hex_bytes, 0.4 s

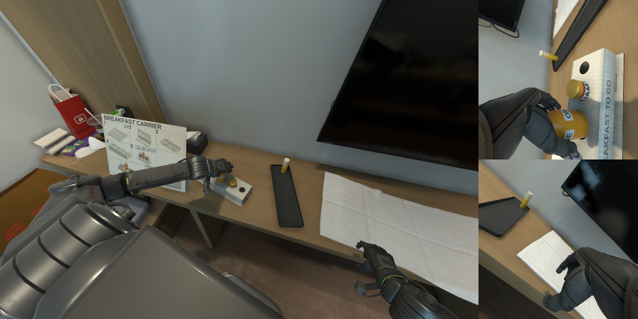R 377 578 112, 7 98 19, 35 -21 91, 27, tips 12 12 105, 12 67 106, 5 37 62, -8 34 55, -18 33 50. L -80 572 434, -20 89 41, -91 -1 -42, 59, tips 13 -3 105, 18 -75 106, 3 -75 105, -10 -73 103, -23 -75 92. Base. Camera 657, 0 74 67, 100 0 0

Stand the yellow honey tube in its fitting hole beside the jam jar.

800800800800800800A878008008008008008008008008008008008008008008007DB80074B8008008003C88008008008008008008008008008008008007FC7EA7F3800800800
